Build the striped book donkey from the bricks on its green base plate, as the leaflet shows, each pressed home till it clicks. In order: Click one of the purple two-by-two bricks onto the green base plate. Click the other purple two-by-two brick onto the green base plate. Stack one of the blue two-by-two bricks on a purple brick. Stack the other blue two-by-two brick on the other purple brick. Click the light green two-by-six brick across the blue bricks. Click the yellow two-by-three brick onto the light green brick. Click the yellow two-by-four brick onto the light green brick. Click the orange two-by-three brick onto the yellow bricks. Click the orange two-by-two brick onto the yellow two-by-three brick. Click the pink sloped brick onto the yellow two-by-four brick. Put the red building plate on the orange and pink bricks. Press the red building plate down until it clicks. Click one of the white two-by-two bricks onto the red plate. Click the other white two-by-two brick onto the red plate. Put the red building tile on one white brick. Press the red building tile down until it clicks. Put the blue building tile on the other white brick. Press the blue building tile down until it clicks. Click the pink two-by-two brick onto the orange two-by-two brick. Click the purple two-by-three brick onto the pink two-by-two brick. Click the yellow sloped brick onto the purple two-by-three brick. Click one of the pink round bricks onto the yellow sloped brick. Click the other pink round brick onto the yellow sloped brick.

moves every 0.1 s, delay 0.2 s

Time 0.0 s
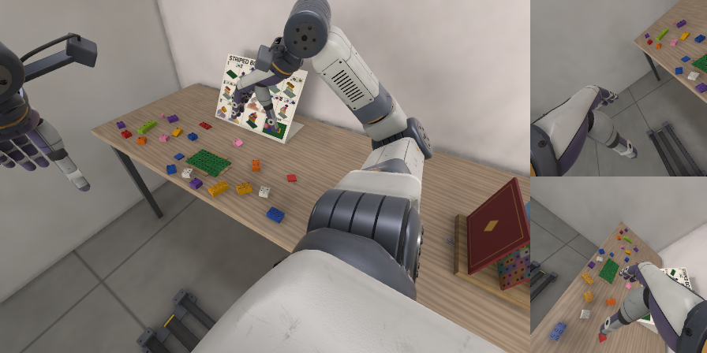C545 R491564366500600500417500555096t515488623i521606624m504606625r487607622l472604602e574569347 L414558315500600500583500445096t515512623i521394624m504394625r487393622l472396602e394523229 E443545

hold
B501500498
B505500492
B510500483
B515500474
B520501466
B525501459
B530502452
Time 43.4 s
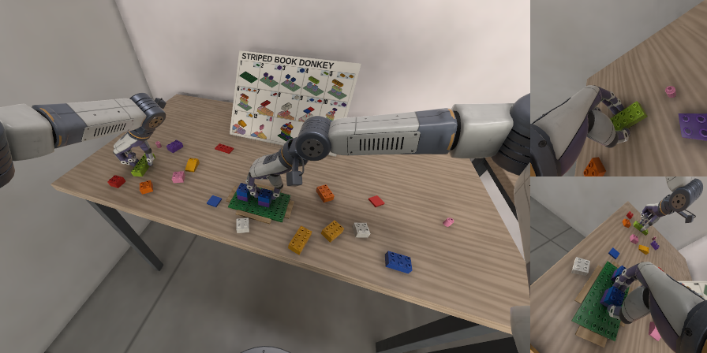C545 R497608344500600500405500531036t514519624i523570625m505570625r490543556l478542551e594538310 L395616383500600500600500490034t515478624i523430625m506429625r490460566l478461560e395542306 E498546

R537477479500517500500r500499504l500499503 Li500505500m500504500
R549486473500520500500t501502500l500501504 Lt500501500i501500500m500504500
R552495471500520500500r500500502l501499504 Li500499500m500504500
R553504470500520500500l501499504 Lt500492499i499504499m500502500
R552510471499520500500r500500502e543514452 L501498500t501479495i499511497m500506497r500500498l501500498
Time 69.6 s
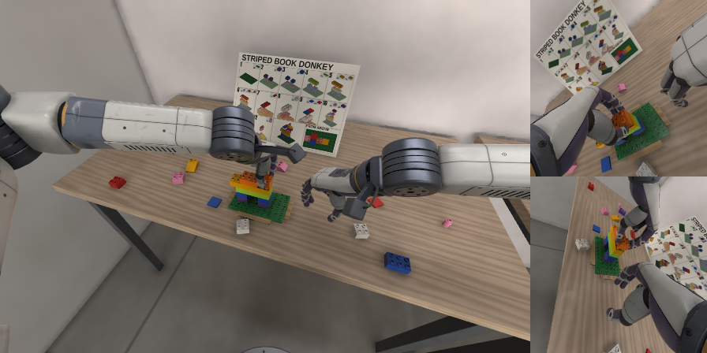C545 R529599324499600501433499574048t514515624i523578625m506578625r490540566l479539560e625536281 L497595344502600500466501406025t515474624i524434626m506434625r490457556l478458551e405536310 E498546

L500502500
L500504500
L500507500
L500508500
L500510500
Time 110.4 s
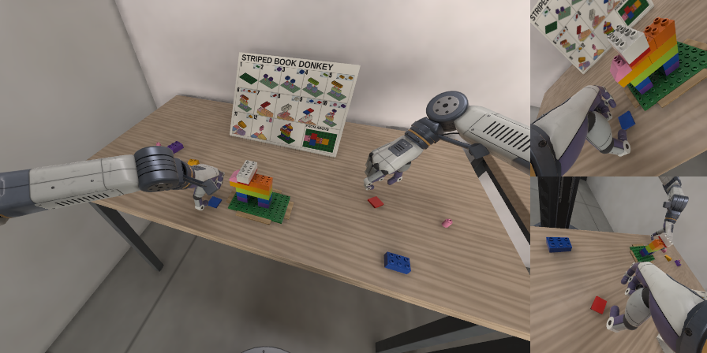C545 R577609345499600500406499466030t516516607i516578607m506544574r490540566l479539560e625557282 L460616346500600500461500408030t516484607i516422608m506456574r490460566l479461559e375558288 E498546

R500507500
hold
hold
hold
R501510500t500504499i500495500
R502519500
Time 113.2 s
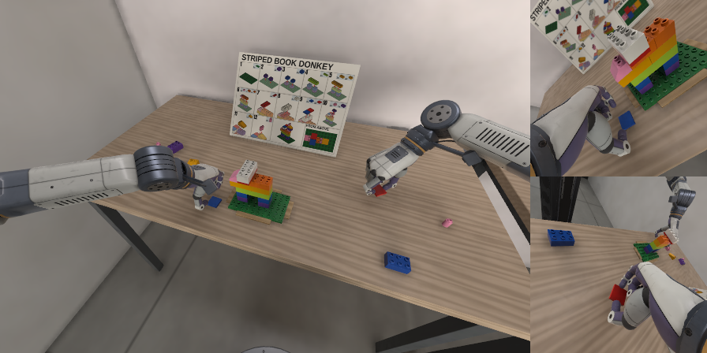C545 R571605346500600499404500471015t517525607i517567608m506544564r490541557l479541552e624555284 L460616346500600500461500408030t516484607i516422608m506456574r490460566l479461559e375558288 E498546

R439468505499513500500r500501499e484486521
R438473505499513500500e480487525
R436476504498513500500e477488526
R436480504498512501500e473485527
R435482504499513501500
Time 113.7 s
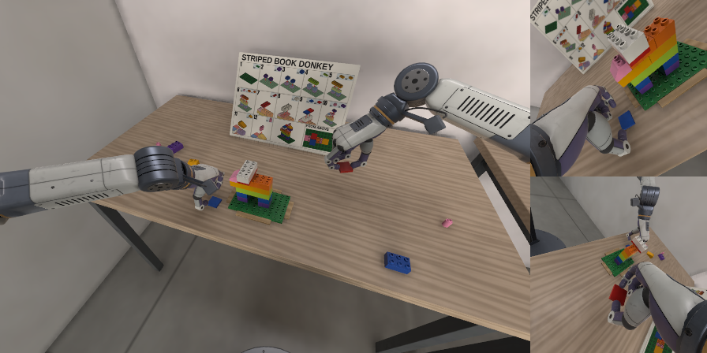C545 R537587348501600496400501496016t517525607i517567608m506545563r490542556l478541551e615549295 L460616346500600500461500408030t516484607i516422608m506456574r490460566l479461559e375558288 E498546

R433485504499514500500
R433487504499514500500
R435493505498514501500e461485524
R438498505498514501500e460485521
R451506504499512501500
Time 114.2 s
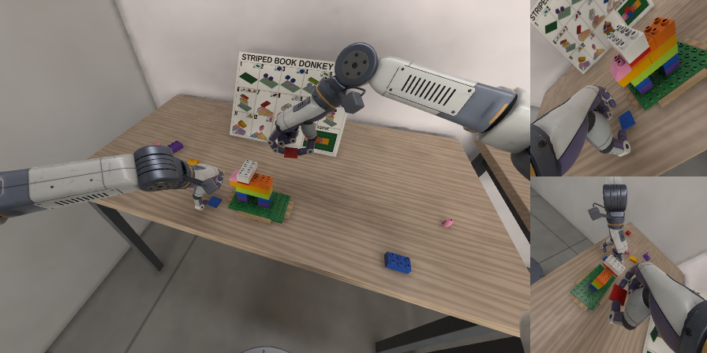C545 R506579350499600493402501517016t517525607i517567608m506545563r490542556l478541551e596540310 L460615346500600500461500408030t516484607i516422608m506456574r490460566l479461559e375557288 E498546

R469517502500509501500
R486520502
R496516501
R500511501
R501508500
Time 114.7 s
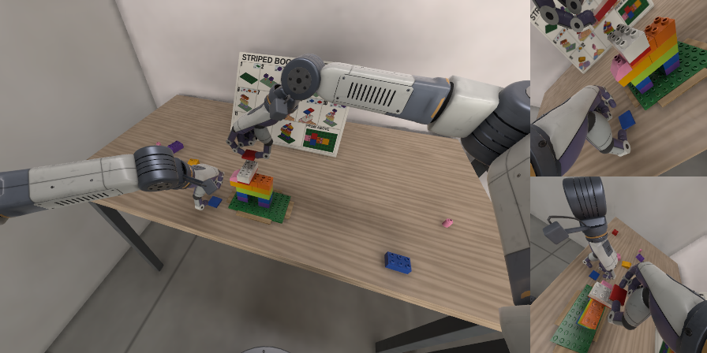C545 R487585351497600492405500532016t517525607i517567608m506545563r490542556l478541551e586540315 L460616346500600500461500408030t516484607i516422608m506456574r490460566l479461559e375558288 E498546

R501505500
R500503500
R500502500
hold
hold
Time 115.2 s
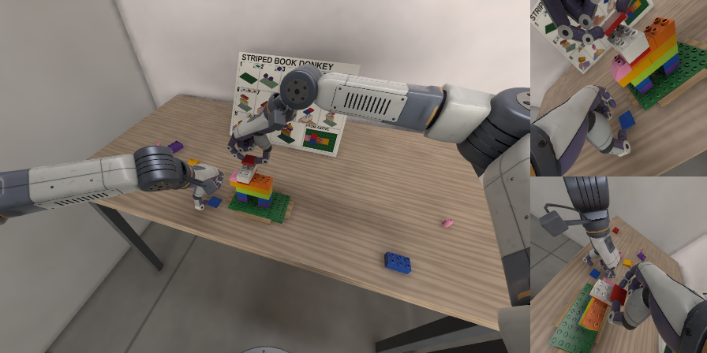C545 R487588352497600492405500532016t517525607i517567608m506545563r490542556l478541551e586541315 L460616346500600500461500408030t516484607i516422608m506456574r490460566l479461559e375558288 E498546

hold
R500502500500500501500
R499504500
R500505500500499501500
R500505500
R500504500
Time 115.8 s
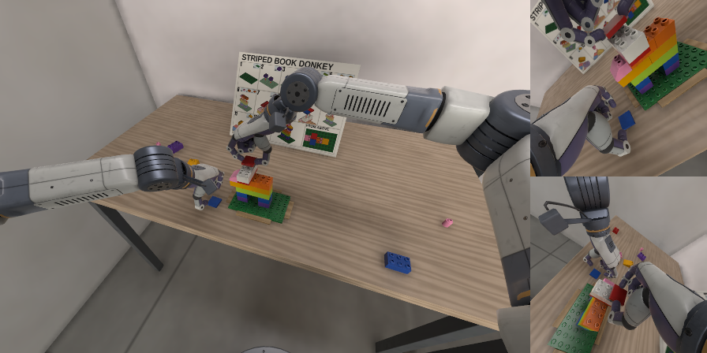C545 R487589352496600492405499532016t517525607i517567608m506545563r490542556l478541551e587542315 L460616346500600500461500408030t516484607i516422608m506456574r490460566l479461559e375558288 E498546

R500504500
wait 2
R500501500500500500500t500504499i501494498
R500499500t500501499i500498499
Rt500499500i500501500
R500498500t500496500i500503500
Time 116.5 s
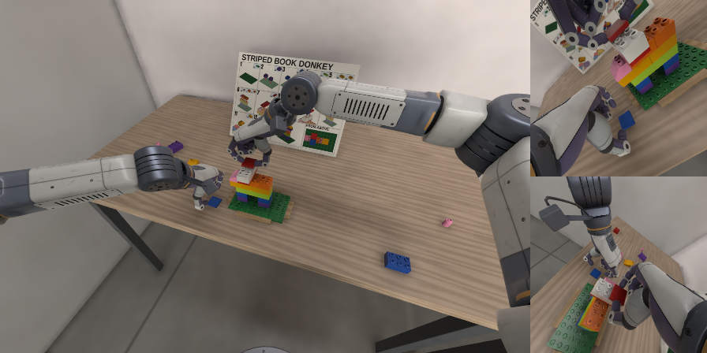C545 R487590352496600492405498531016t517525606i517568608m506545563r490542556l478541551e587543315 L460616346500600500461500408030t516484607i516422608m506456574r490460566l479461559e375558288 E498546

R500496500t499494501i499505500
R500493500501500500500t499496500e500492499
R504493498504500498500i499503500m500499505r500500503l500500503
R509494496508500495500m500500506r500499504l500499503
R514497495i500501500m500500506r500500505l501498506
R516500496m500500506r500500504
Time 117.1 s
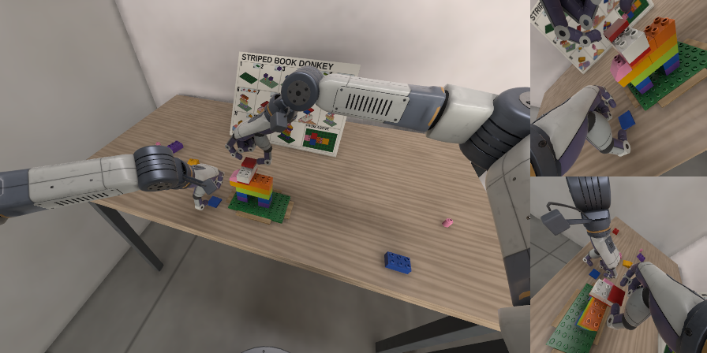C545 R488587351497600496405499531024t516520607i516573608m506544566r490542558l478541553e588539314 L460615346500600500461500408030t516484607i516422608m506456574r490460566l479461559e375557288 E498546

R512504498m500499505r500500503l500500503
R505507500500500500500r500500502l500500502
R500509500r500500502l500500502
R499510500
R500512499r500499501
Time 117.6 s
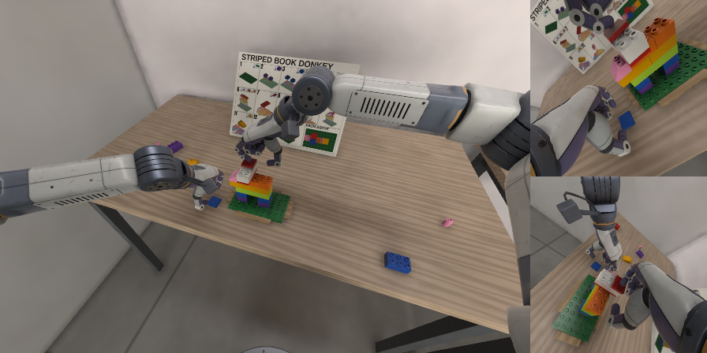C545 R493588350500600500405500531023t516520606i517573607m506543574r490542563l478539558e592539312 L460615346500600500461500408030t516484607i516422608m506456574r490460566l479461559e375557288 E498546

R501513499r500499501
Ri499502503
R501510499i499503504r500499501
Ri499503505
hold
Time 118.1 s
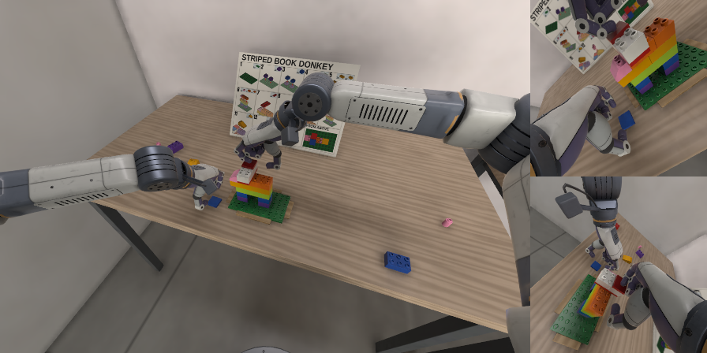C545 R493590351498600501405498532023t516520607i517572605m506543574r490540566l478539559e593541312 L460615346500600500461500408030t516484607i516422608m506456574r490460566l479461559e375558288 E498546

Ri499504506
L501506501t501496499i501505500
Ri498505506 L503515501
L503520500500499500500t501495500i501505500
Ri498506506 L501517500t500496500i500505500
L500511501t500497500i500505500
Ri498507506 L500507501i500505500
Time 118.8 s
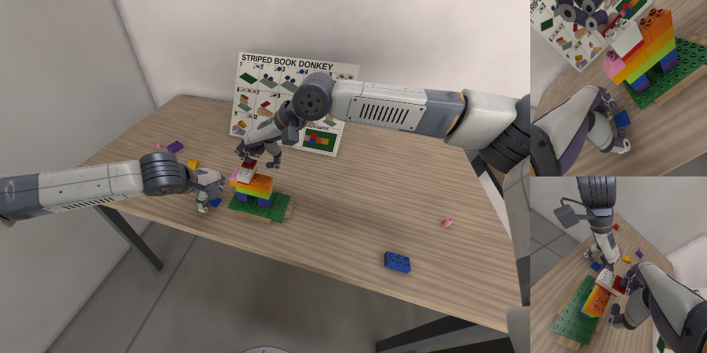C545 R493590351498600501405498532023t516520607i517572606m506543574r490540566l478539559e593541312 L460621346500600500461500408023t517480607i517427608m506456574r490460566l479461559e376561289 E498546

L500504501i501505500
Ri498507506 Lt501497500i501505500
R501512500i498508506 Lt501498500i500500501
Lt500498499i500501499
Lt500496498i500504498m500500497r500500497l500499498
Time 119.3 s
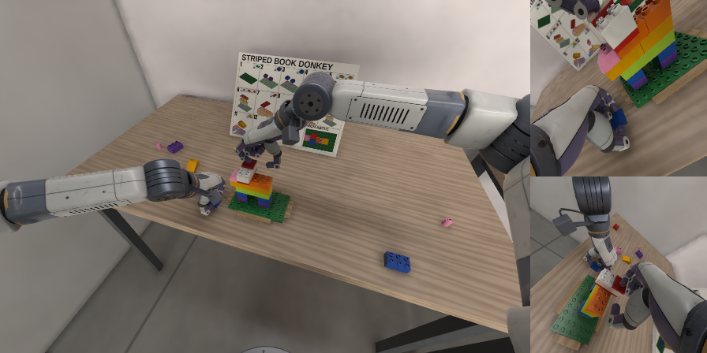C545 R493589351498600501405497532023t516520607i517573607m506543574r490540566l478539559e593541312 L461623346500600501462501408016t517476606i517433608m506456574r490460566l479461559e376562289 E498546

Lt500494498i501507497l501500497
Ri498509506 Lm500500497r500500497l501500497
Ri498509505 Lm500500497r500500497l501499498
Lt500496498m500500497r500500497l500500498
R501509500t500502500i499504503 L500502501i501507498m500500497r500500497l500500498
R505494499499500498500t500503499i500498500 L500498501
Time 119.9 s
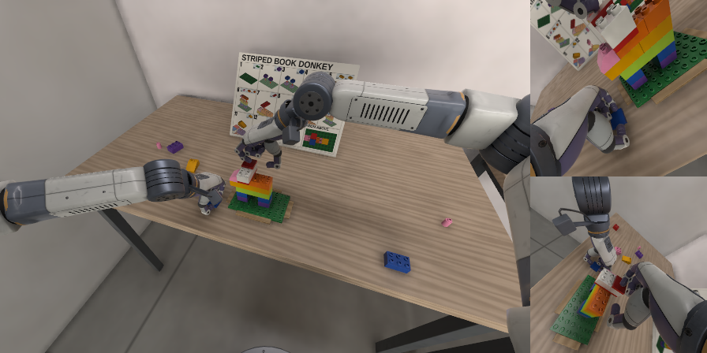C545 R493589351497600501405497532023t516520607i517573607m506543574r490540566l478539559e593541312 L460623346500600500462500408016t517475606i517433607m506456569r490460561l479460555e376562289 E498546

R512478498500500500500t501506499i501494499m500500497r500500497l500500498e511488492 L500492501m500500497r500499497l500499498
R529473494t501507498i502491496l501500497e525488483 L500478501500501500500
R547479489t501506499i501493498m500500497r500500497e538495474 L502463499500503500500
R558490487t500497501i500502501m500500503r500500502l500500502e543503468 L506451499500512500500i501507497m500499498r500499498l500499499
R561496489t500496501r500500502l500500502e543507464 L511445499499522499500
